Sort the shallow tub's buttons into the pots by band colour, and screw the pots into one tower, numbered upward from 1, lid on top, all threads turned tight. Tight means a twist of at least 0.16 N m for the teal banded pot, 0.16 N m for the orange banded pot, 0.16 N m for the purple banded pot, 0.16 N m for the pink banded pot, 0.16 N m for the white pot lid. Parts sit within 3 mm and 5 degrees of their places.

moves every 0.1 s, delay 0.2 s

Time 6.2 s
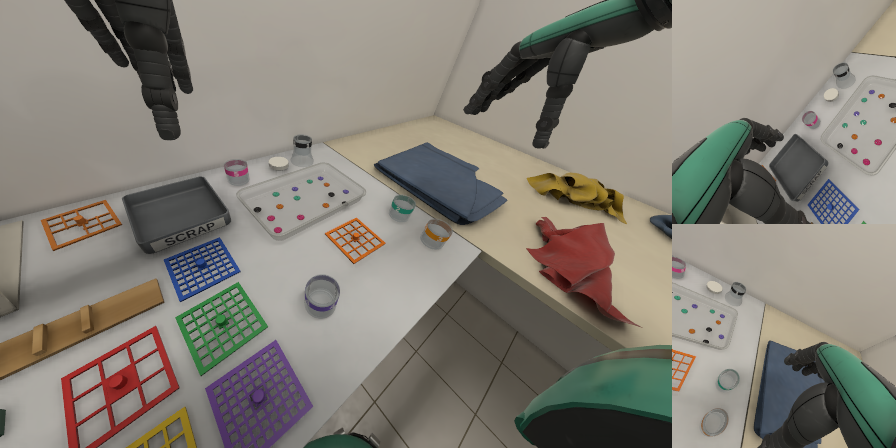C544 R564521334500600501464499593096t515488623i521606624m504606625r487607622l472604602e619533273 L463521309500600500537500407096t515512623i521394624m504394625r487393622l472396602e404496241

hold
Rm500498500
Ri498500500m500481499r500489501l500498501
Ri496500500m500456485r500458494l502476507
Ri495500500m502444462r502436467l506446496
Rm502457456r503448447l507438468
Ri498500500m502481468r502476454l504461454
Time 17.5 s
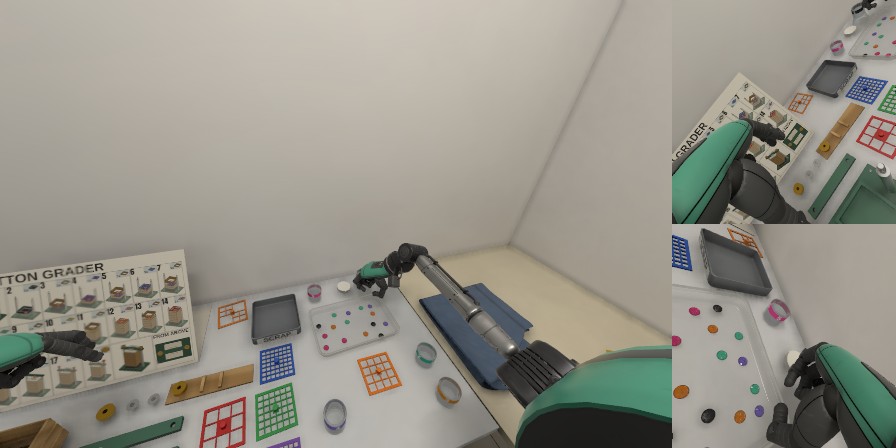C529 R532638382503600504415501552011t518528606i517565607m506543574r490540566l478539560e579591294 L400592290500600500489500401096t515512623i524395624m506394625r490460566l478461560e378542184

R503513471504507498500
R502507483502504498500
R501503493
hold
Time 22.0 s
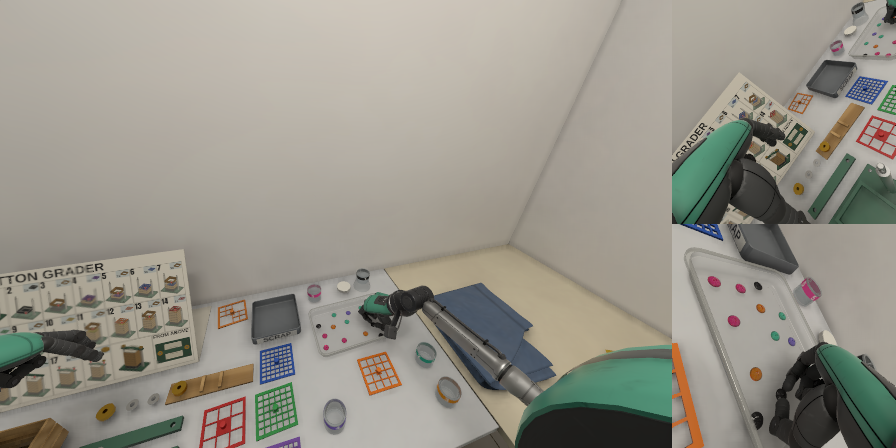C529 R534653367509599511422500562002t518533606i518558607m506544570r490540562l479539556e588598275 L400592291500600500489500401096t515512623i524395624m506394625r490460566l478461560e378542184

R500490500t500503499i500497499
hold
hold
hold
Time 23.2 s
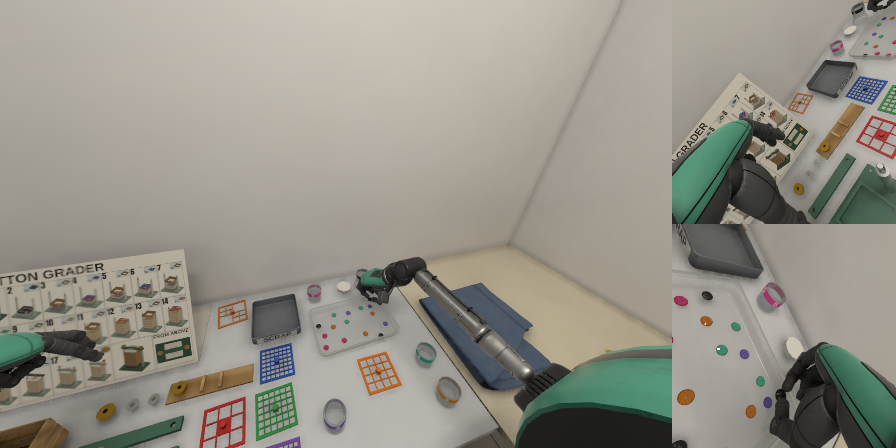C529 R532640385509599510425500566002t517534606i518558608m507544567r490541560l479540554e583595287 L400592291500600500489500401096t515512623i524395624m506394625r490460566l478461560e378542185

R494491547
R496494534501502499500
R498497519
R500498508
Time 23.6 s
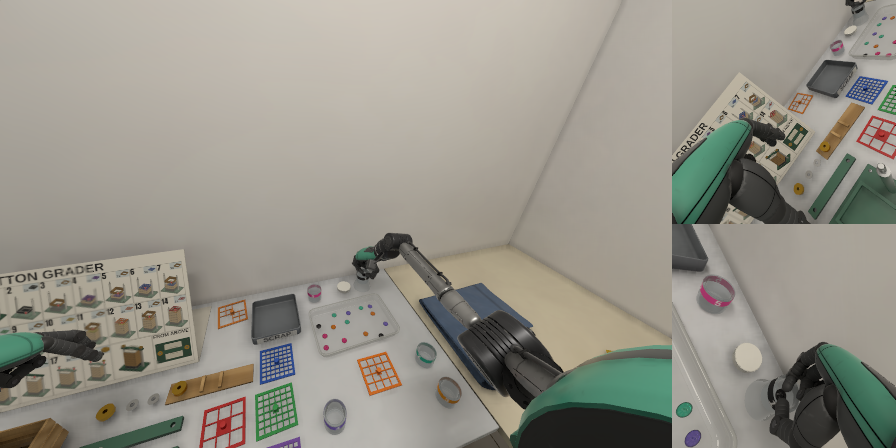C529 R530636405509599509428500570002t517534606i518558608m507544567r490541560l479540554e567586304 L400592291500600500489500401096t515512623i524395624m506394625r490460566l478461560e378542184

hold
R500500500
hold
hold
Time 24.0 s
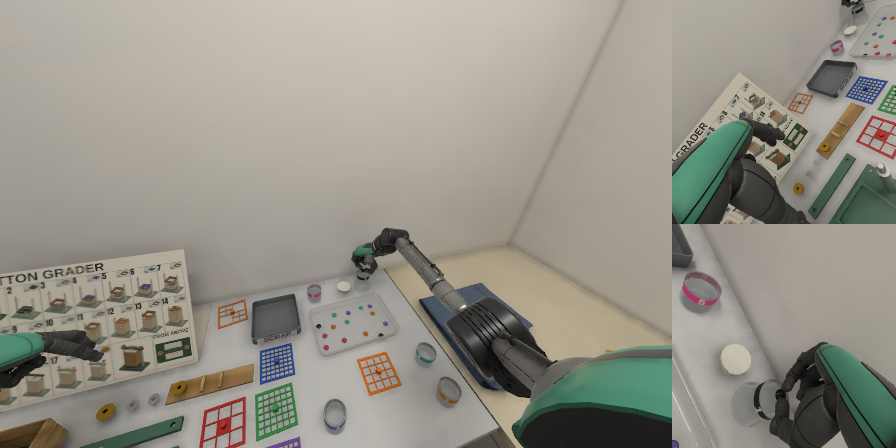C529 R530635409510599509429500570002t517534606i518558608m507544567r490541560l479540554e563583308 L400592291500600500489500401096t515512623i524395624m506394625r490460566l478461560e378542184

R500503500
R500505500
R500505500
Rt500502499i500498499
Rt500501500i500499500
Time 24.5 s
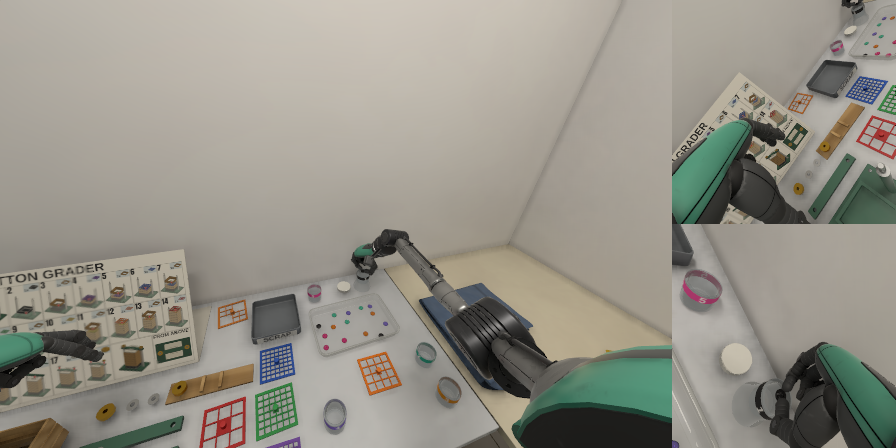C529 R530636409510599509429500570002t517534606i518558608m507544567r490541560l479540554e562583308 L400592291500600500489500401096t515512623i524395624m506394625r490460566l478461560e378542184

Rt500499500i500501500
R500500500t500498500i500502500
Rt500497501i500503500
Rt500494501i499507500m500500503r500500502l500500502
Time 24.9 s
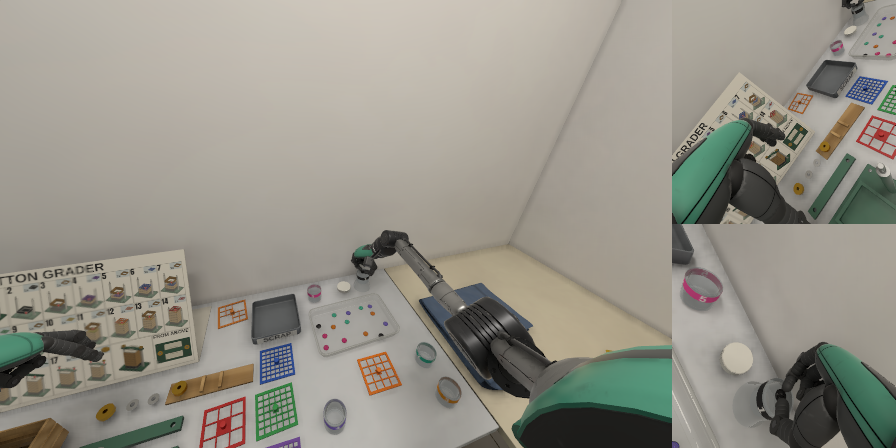C529 R530637409510599510429500570002t517533607i518558608m507544567r490541560l479540554e562583308 L400592291500600500489500401096t515512623i524395624m506394625r490460566l478461560e378542184

Rt500496500m500500505r500499503
Rm500500505r500498503
R499500499m500500504r500499503l500500502
R497499493500501500500
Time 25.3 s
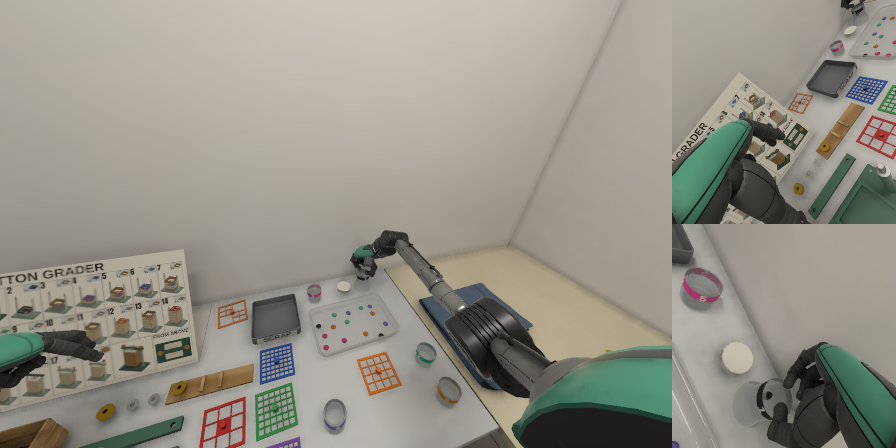C529 R530637409510599509429500570010t517528607i518564608m506543570r490541561l478540556e562583308 L400592291500600500489500401096t515512623i524395624m506394625r490460566l478461560e378542184

R494499484m500500502r500500502l500500502
R490501471500502500500r500500502
R486504459500503500500
R481510448500504501500r500501501l501499501
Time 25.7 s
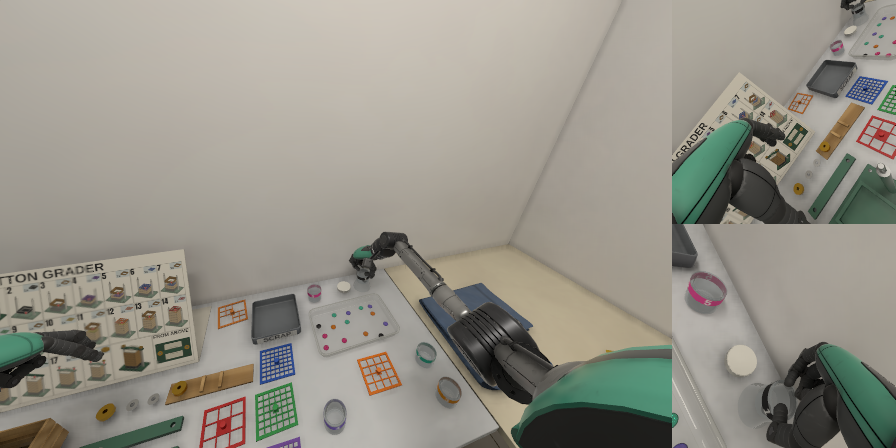C529 R528637406510599509430500571011t518528607i517566608m507543574r490540564l478540558e564585306 L400592291500600500489500401096t515512623i524395624m506394625r490460566l478461560e378542184

R478513442500504501500
R478515443500503500500e513524462
R480515449499503500500
R485513461499503500500
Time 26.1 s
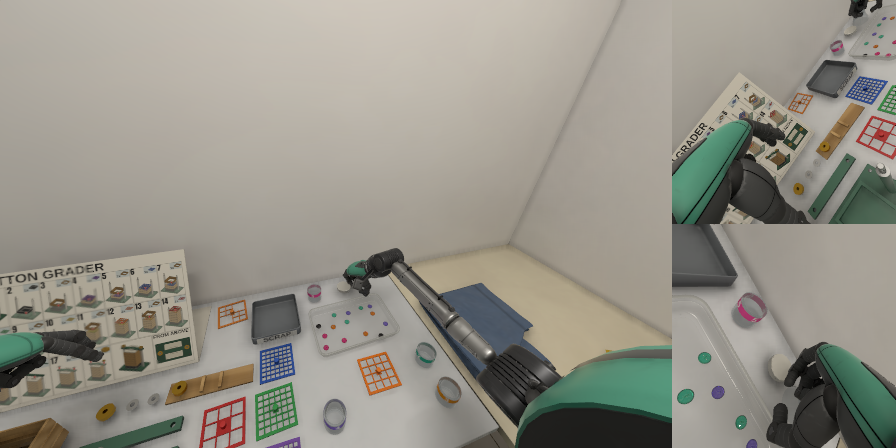C529 R521640387510599510433499574011t518528607i517566608m507543574r490540566l479539559e573596292 L400592291500600500489500401096t515512623i524395624m506394625r490460566l478461560e378542184

R490509473
R494505485
hold
hold
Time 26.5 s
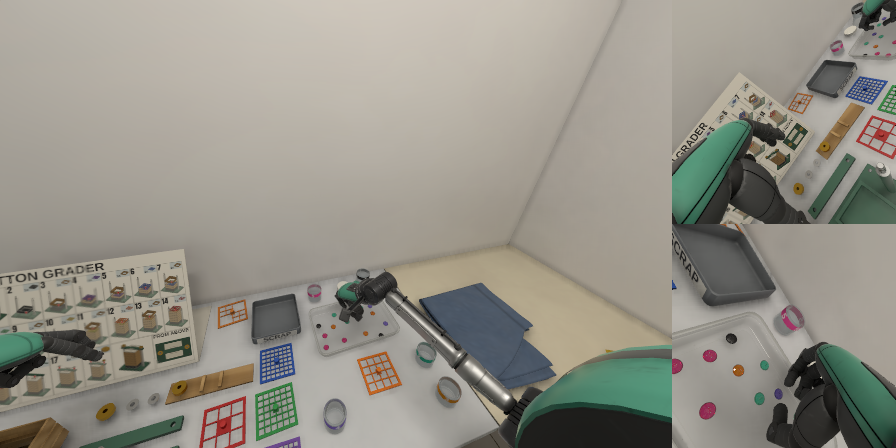C529 R515645371511599509436500577011t518528607i517566608m507543574r490540566l479539559e576602281 L400592291500600500489500401096t515512623i524395624m506394625r490460566l478461560e378542185

hold
R500507500
R501514500
R500517500
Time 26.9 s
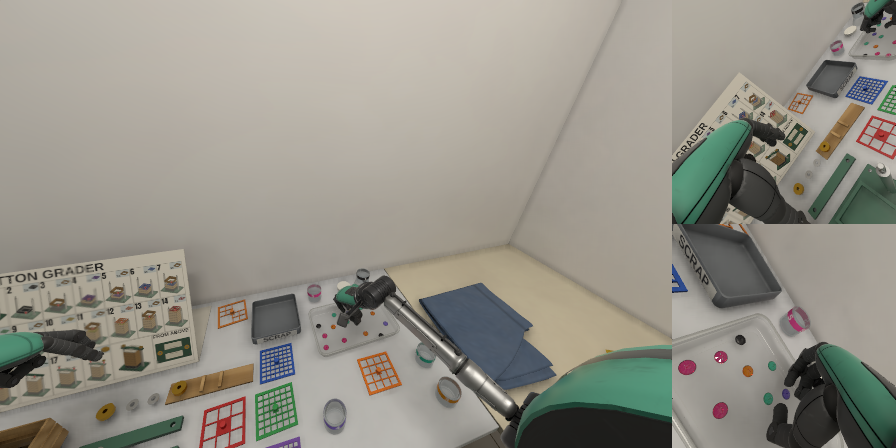C529 R514646369511599509436500577011t518528607i517566608m507543574r490540566l479539559e576602280 L400592291500600500489500401096t515512623i524395624m506394625r490460566l478461560e378542184

R500515500
R500512500
R501509500
R500505500
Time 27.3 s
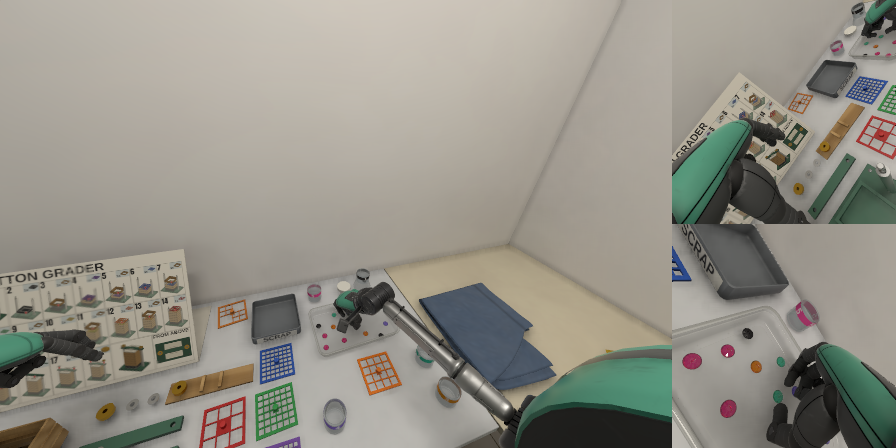C529 R514652369511599509436500577011t518528607i517566608m507543574r490540566l479539559e575603279 L400592291500600500489500401096t515512623i524395624m506394625r490460566l478461560e378542184

R499503500t500503500i500497500
Rt500505500i500496501
R500502499i500496501
Ri500496501
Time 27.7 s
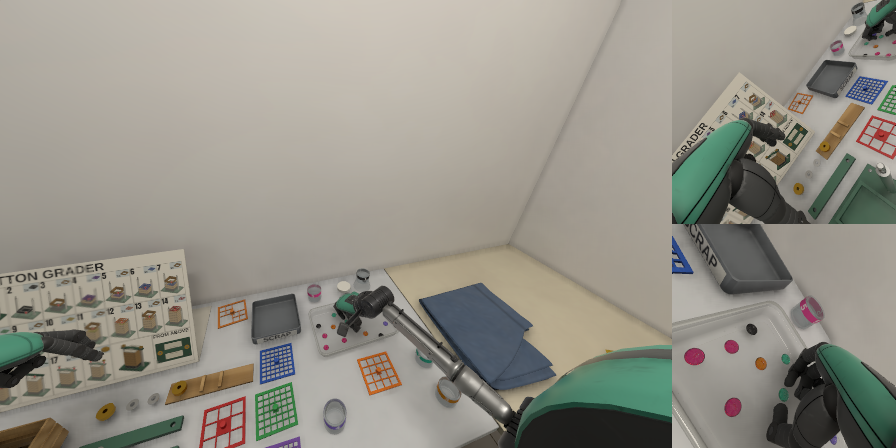C529 R514654369511599509436500577011t517528607i518565607m507543574r490540566l479539559e574603279 L400592291500600500489500401096t515512623i524395624m506394625r490460566l478461560e378542185

Rt500502500i500495501
hold
Rt500499500i500500501
Rt500501498i500499499m500500499r500500499l500500499
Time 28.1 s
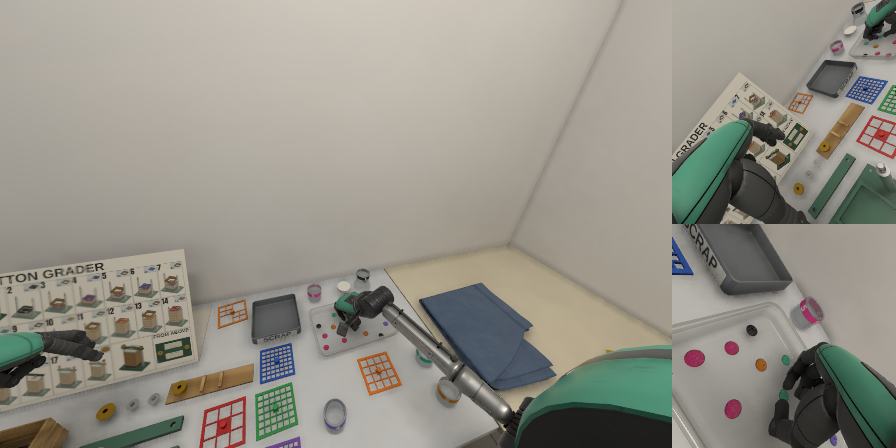C529 R514654369511599509436500577004t517533607i518560608m507543574r490540566l479539559e574603279 L400592291500600500489500401096t515512623i524395624m506394625r490460566l478461560e378542184

Rm500500497r500500497l500500498
R501500499t501503499i501497499l500500497
R501496499m500500497r500500497
R501490500m500500497r500500497l500500498
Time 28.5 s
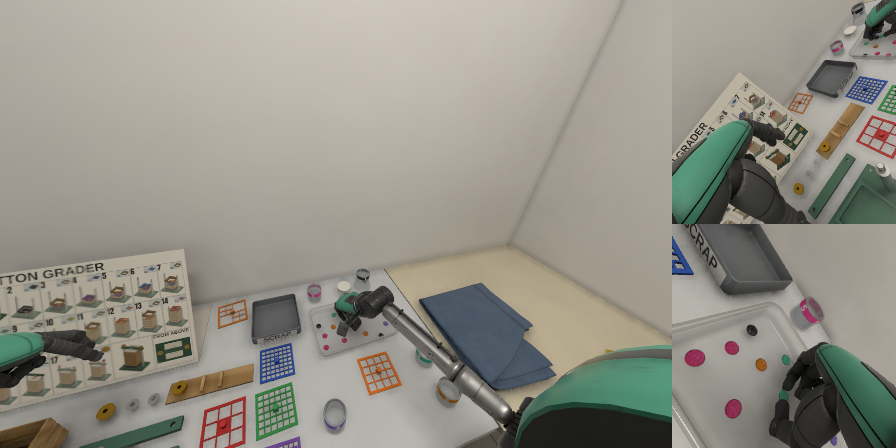C529 R514654369511599509436500577003t517533606i518559607m507543573r490540565l479539558e574603279 L400592291500600500489500401096t515512623i524395624m506394625r490460566l478461560e378542185

R500485501t500502499m500500497l500501498
R500483501r499501498
R500485500
R500490500
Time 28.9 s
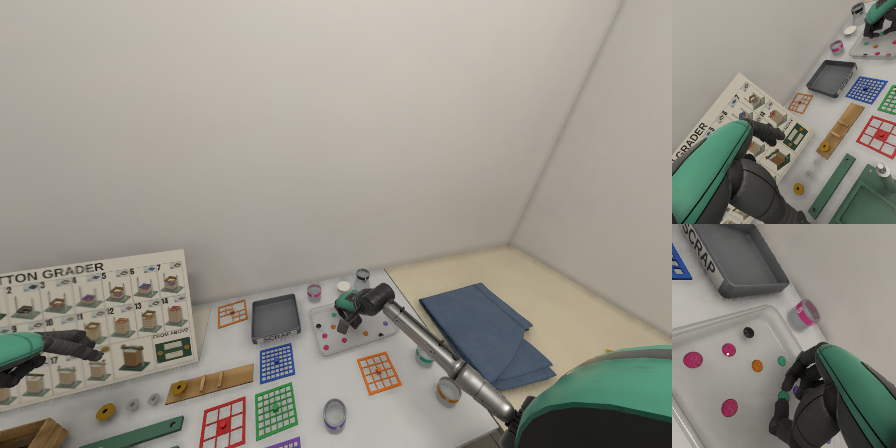C529 R514651369511599509436500577002t518533606i519558607m507543569r491540561l479539555e575603279 L400592291500600500489500401096t515512623i524395624m506394625r490460566l478461560e378542184

Ri500498499
hold
hold
R504497498
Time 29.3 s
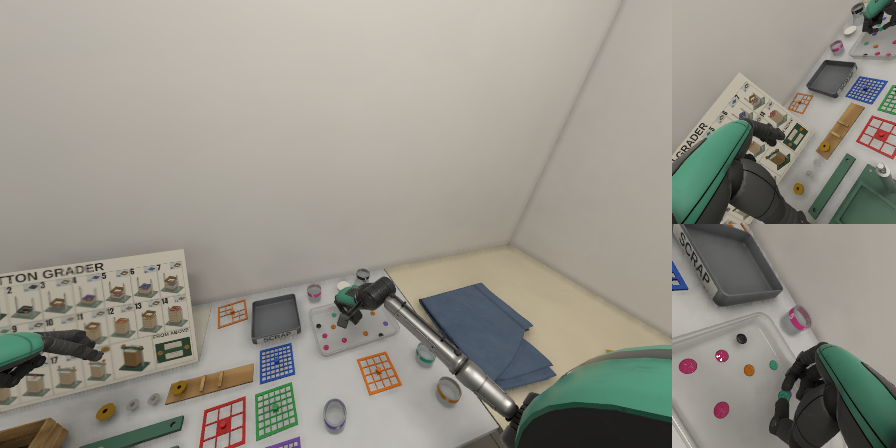C529 R514647369511599509436500577002t518534606i519558608m507543568r490541560l478540555e576602280 L400592291500600500489500401096t515512623i524395624m506394625r490460566l478461560e378542184

R510495494
R521493488
R532493482500501501500
R545493475
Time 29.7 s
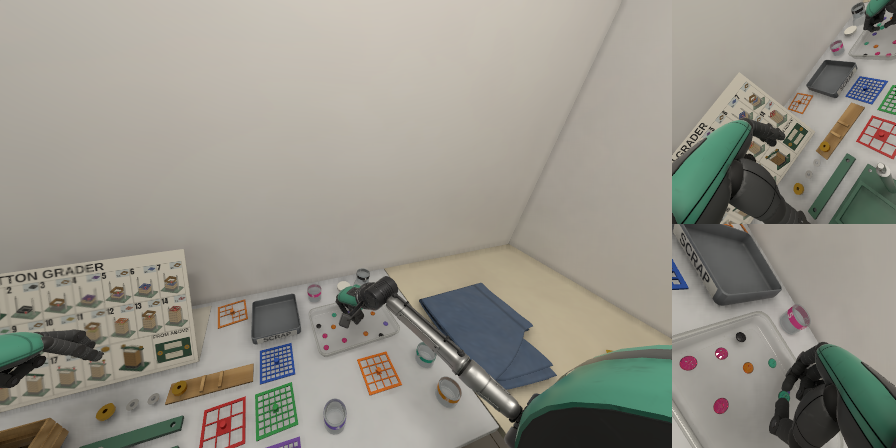C529 R516646368511599509436500577002t518534606i519558608m507543568r490541560l478540555e577602279 L400592291500600500489500401096t515512623i524395624m506394625r490460566l478461560e378542184

R554494470
R559495467499500500500e546477460
R560495467e541474457
R558496468e534472456
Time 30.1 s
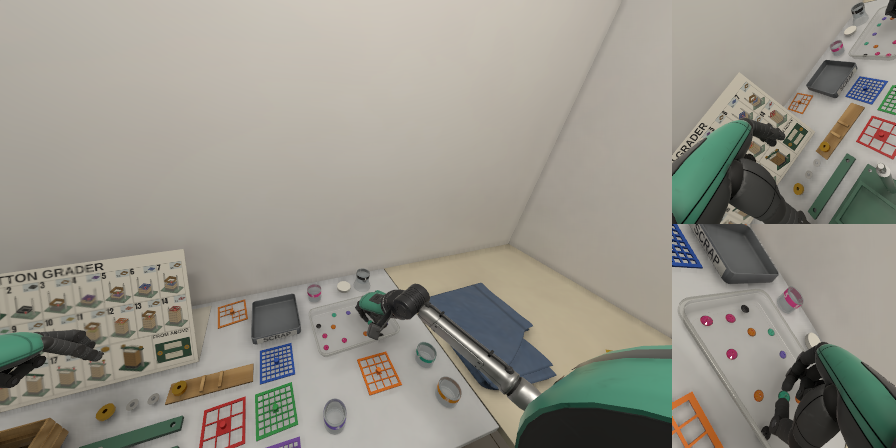C529 R532643358510599510436499577002t518534606i519558608m507543568r490541560l478540555e593597268 L400592291500600500489500401096t515512623i524395624m506394625r490460566l478461560e378542184

R554496470t500501500i500497499m500501499e527473457
R545496475e517479464
R534498482r500501499
R521499490t500502499
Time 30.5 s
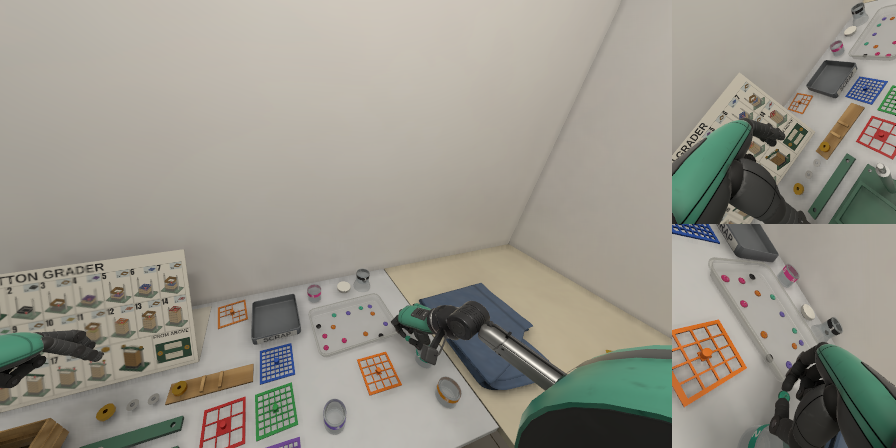C529 R555641345510599510436499577002t518534606i518558608m507543568r490541560l478540555e607586250 L400592291500600500489500401096t515512623i524395624m506394625r490460566l478461560e378542184

R510500495
Ri500498499
hold
R500500500t500501499
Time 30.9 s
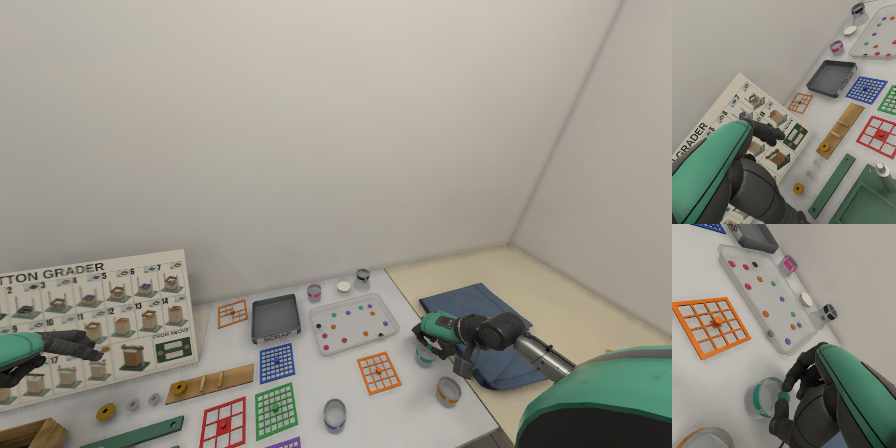C529 R564640340510599509436499577003t518533607i518558608m507544567r490542560l478540555e610582242 L400592291500600500489500401096t515512623i524395624m506394625r490460566l478461560e378542185

Rm500500501r500500501
hold
R498502500
R496505501
R496505501
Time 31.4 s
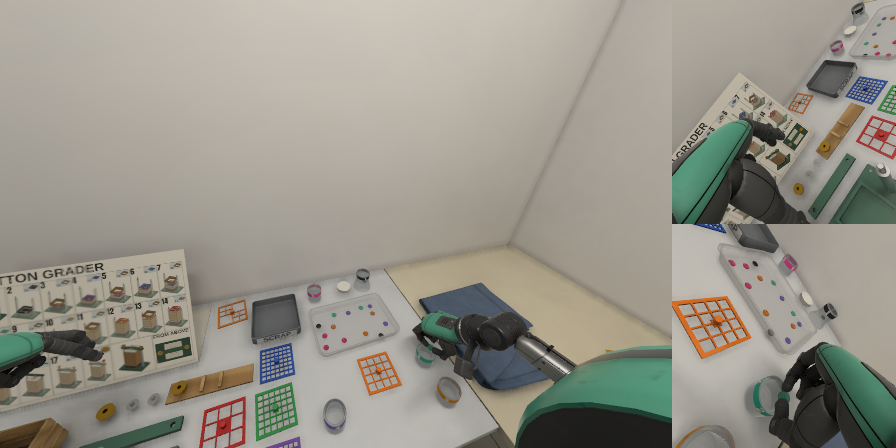C529 R565640340510599509436500577003t518533606i518558608m507544568r490542561l478540555e610582242 L400592291500600500489500401096t515512623i524395624m506394625r490460566l478461560e378542184

hold
R500501500i500499500
Rt500499500i500501500
Rt500498500i500502500
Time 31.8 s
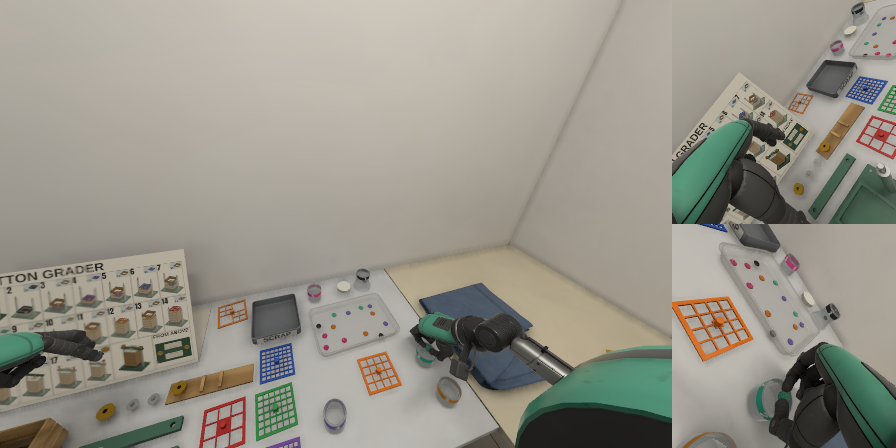C529 R563642340510599509436500577003t518533606i518558608m507544568r490542561l478540555e609583242 L400592291500600500489500401096t515512623i524395624m506394625r490460566l478461560e378542184

Rt500497501i500502500
Rt500494501i499507500m500500502r500500502l500500502
Rt500496500m500499504r500499503l500499502
Rm500499505r500498503l501499503
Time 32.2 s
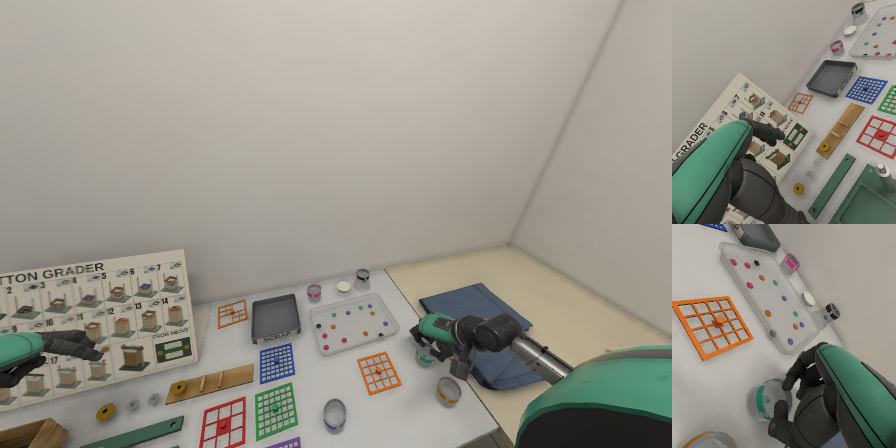C529 R563642340510599509436500577006t518531607i518560608m507544568r490542561l478540555e609583242 L400592291500600500489500401096t515512623i524395624m506394625r490460566l478461560e378542184

R499500500r500499503l501499503
R493499502t499501500l500500502
R485498506500499500500r500500502l500500502
R471498512500497500500m500500501
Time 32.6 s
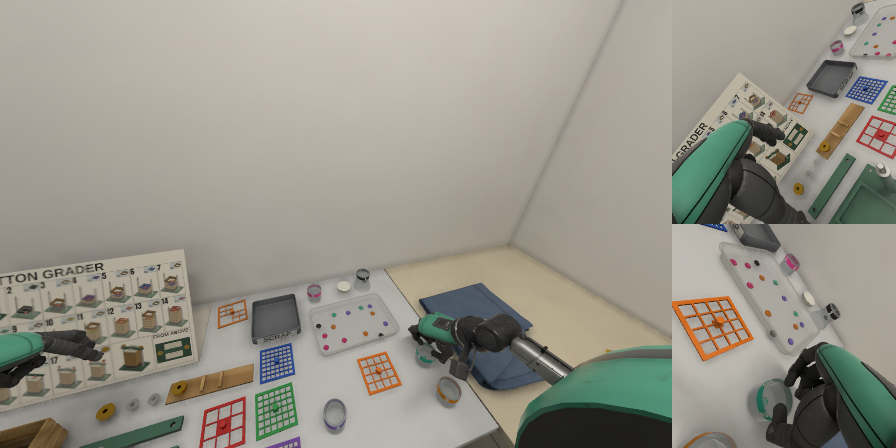C529 R563642340510599509436500577012t518528607i517566608m507543573r490540565l479539558e609583242 L400592291500600500489500401096t515512623i524395624m506394625r490460566l478461560e378542184

R459500516500496500500
R447501521500495500500
R440502523500494500500
R437503525501493500500
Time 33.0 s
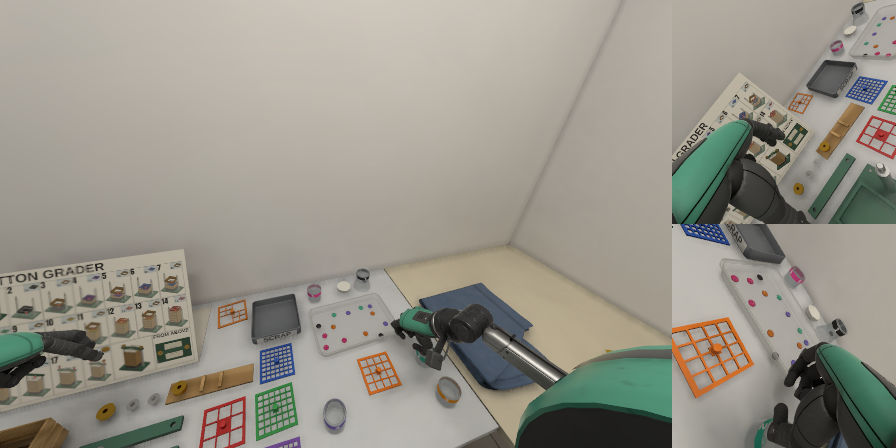C529 R550642345510599509433500574011t517528607i517566608m507543574r490540566l479539560e607586251 L400592291500600500489500401096t515512623i524395624m506394625r490460566l478461560e378542185

R436505524501494500500
R436505524501494501500
R438505523500494501500
R447504520500494501500
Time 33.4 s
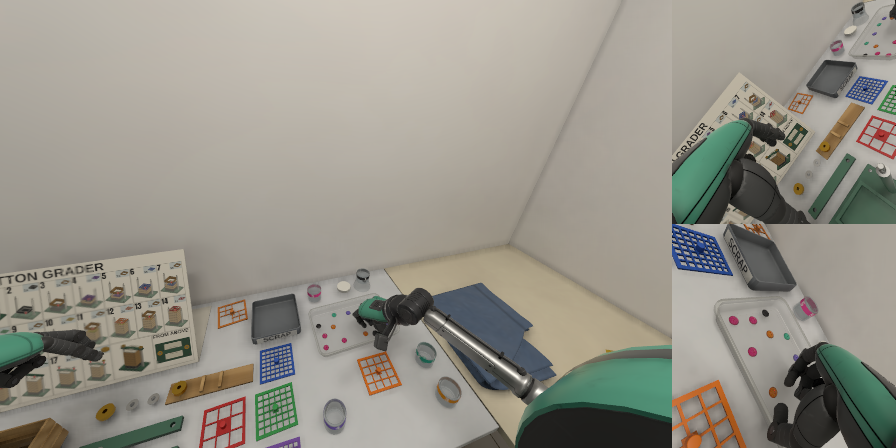C529 R525644356510599510427501569011t517529607i517566608m507543574r490540566l479539560e595595269 L400592291500600500489500401096t515512623i524395624m506394625r490460566l478461560e378542184

R458503516501496500500
R473502510501497500500
R485501505
R494500502
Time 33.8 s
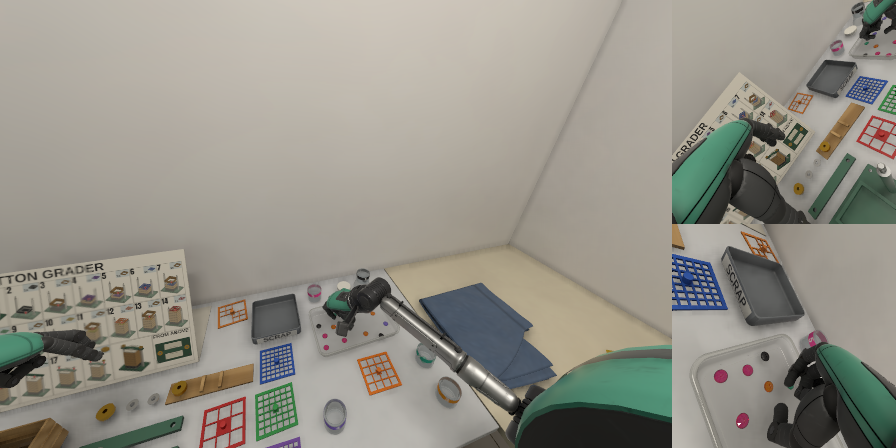C529 R505646364510599510423501564011t517529607i517566608m507543574r490540566l479539560e578600281 L400592291500600500489500401096t515512623i524395624m506394625r490460566l478461560e378542184

R498500500
hold
hold
R501507500
R501514500
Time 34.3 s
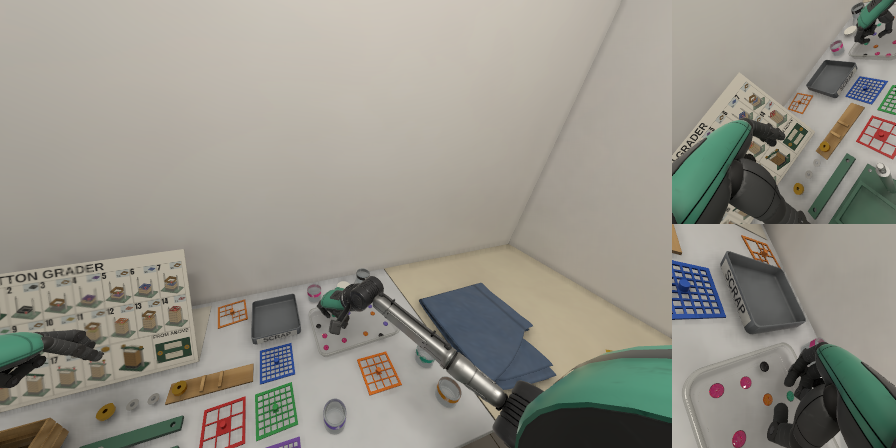C529 R503646365509599511422500563011t517529607i517566608m507543574r490540566l479539560e574601283 L400592291500600500489500401096t515512623i524395624m506394625r490460566l478461560e378542184

R501518500
R500516500
R500513500
R500509500
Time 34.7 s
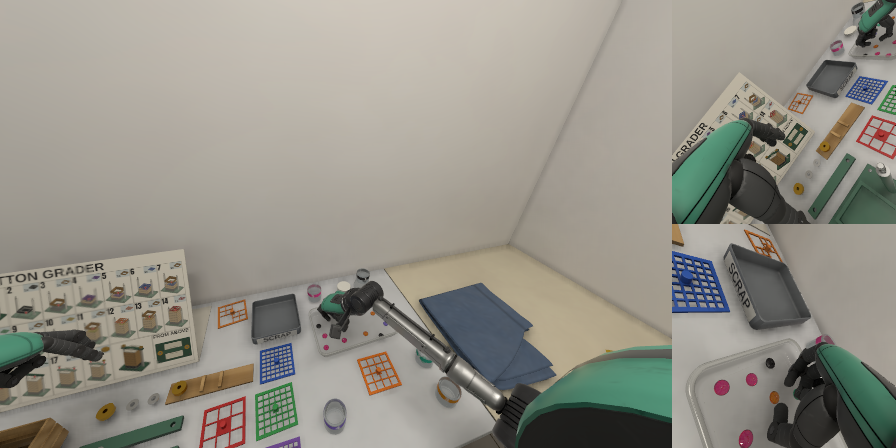C529 R503650365509599511422500563011t517529607i517566608m507543574r490540566l479539560e573602283 L400592291500600500489500401096t515512623i524395624m506394625r490460566l478461560e378542184

R501505500
R501503500t500502500i500497500
Rt500505500i500496501
hold
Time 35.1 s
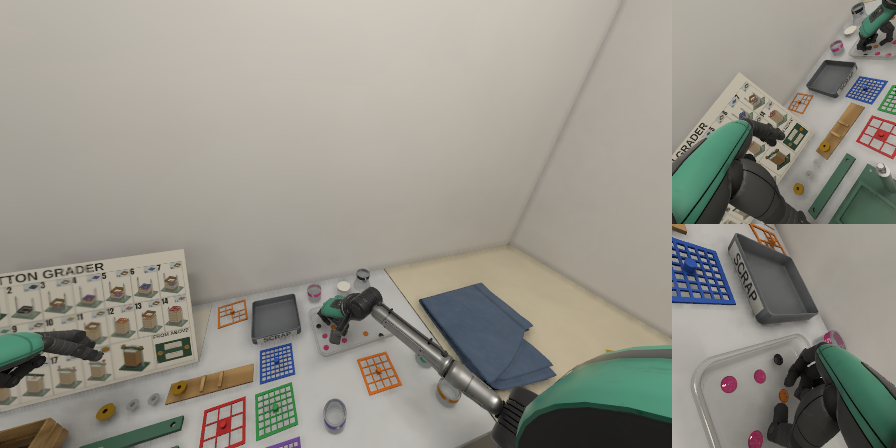C529 R503654365509599511422500563011t517529607i517565607m507543574r490540566l479539560e573602282 L400592291500600500489500401096t515512623i524395624m506394625r490460566l478461560e378542184

Ri500496501
Ri500496501
Rt500501500i500496501
Rt501498499i500499500
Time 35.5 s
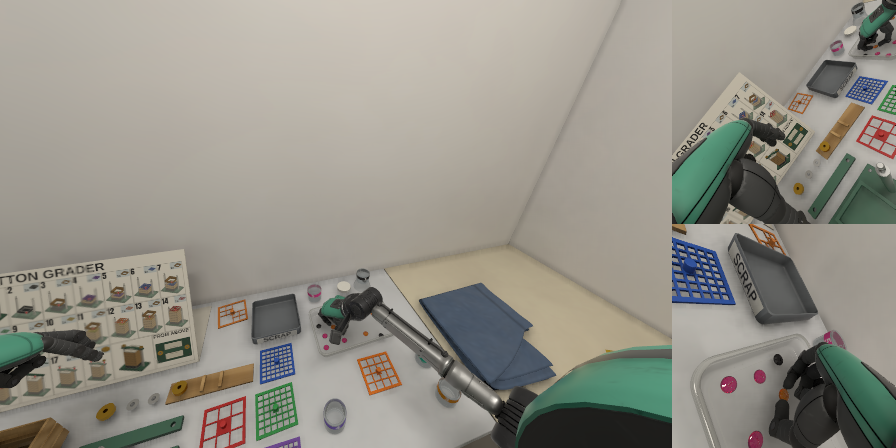C529 R503654365509599511422500563004t517533607i518561607m507543574r490540566l479539560e573602282 L400592291500600500489500401096t515512623i524395624m506394625r490460566l478461560e378542185

Rt501500498i500499499m500500498r500500498l500500498
R501502499m500500497r500500497l501500497
R501499499t500503499i500497499m500500497
R501495499500500500500m500500497r500500497l501500497
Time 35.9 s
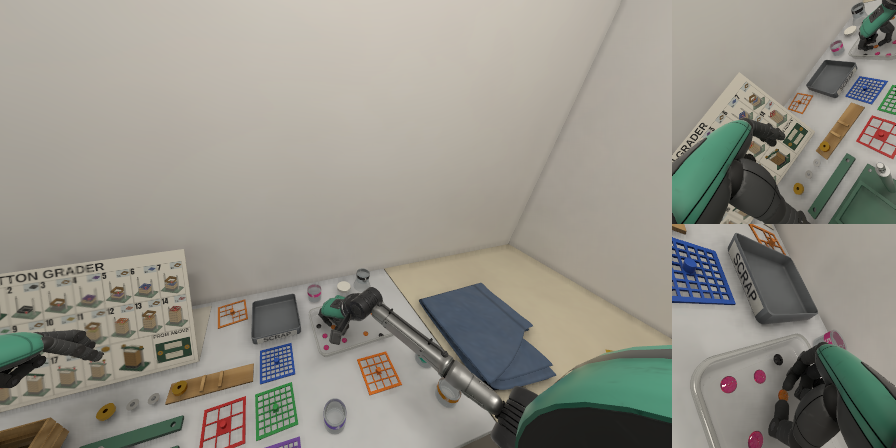C529 R503654365509599511422500563004t518532606i518559607m507543573r490540565l478539559e573602282 L400592291500600500489500401096t515512623i524395624m506394625r490460566l478461560e378542185

R501490500i500498500m500500497r500500497
R500485500i500498500m500500497l500501498
R500483500r500501498
R500485500m500501498l500501499
